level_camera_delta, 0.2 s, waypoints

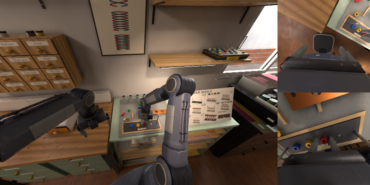R 51 693 441, -1 99 -15, 100 0 -9, 38. L -214 462 259, 0 100 0, 88 0 48, 110. Base. Camera 738, 0 63 77, 100 0 0

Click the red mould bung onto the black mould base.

R500503499499500500500 L500500500500500500500 B500500500
